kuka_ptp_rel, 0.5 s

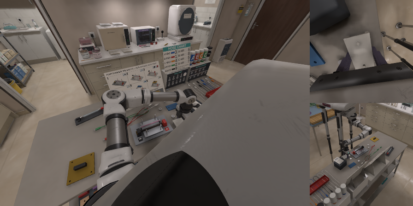R joints 18 94 98 104 88 81 -12, 410 -467 22, 0 0 -100, -94 34 0, 59. Torso joints 651. Base. Camera 230 -56 596, 53 -49 -69, -68 -73 0

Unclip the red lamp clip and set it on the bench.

PTP_REL {A1 -0.01, A2 -0.04, A3 0.05, A4 0.04, A5 0.07, A6 -0.05, A7 -0.03}
GRIP(71.8)
